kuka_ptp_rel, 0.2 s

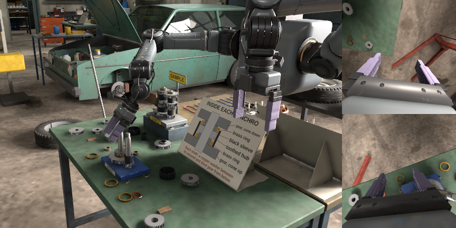R joints 91 43 -106 98 -57 -35 -29, 626 -255 214, 60 -13 -79, -20 -98 0, 73. L joints 144 39 -139 95 -78 38 131, 500 343 446, 0 0 -100, 0 100 0, 94. Torso joints 552. Base. Camera 1099 861 732, -53 -78 -34, -83 56 1

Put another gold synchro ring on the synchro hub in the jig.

R: PTP_REL {A1 -4.51, A2 -4.17, A3 -1.00, A4 -6.14, A5 3.74, A6 -1.55, A7 -0.10}
